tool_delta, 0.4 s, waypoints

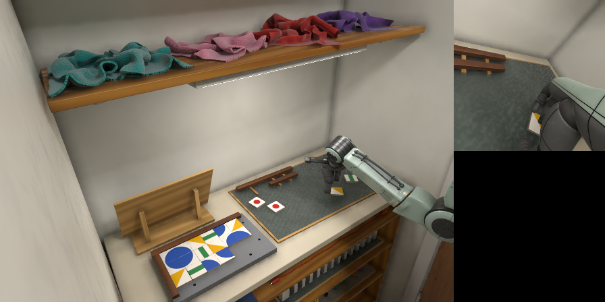R 353 707 950, -1 100 -4, 29 4 95, 34, tips 20 19 134, 21 93 136, 8 52 90, -14 48 79. Camera 769, -3 48 88, 100 6 0

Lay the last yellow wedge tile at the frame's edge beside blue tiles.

R458547521495499487501t499500500i500500500m500500499r500500500
